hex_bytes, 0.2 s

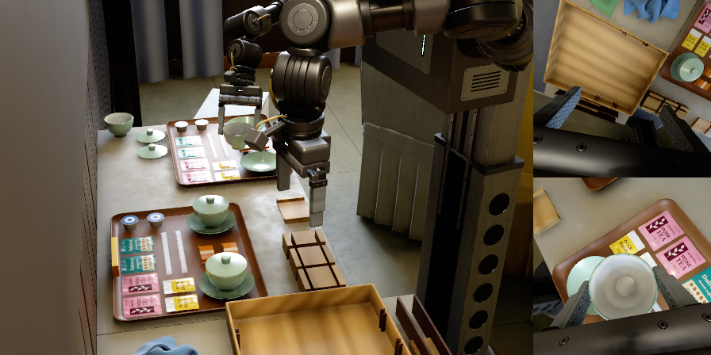R -78 849 1770, -8 85 -52, -99 0 15, 82. L 51 603 1003, 0 100 0, -39 0 92, 110. Base. Camera 949, 0 49 87, 100 0 0

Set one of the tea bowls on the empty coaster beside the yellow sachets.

82063B89184C8007A5526800800800800800800000800800800
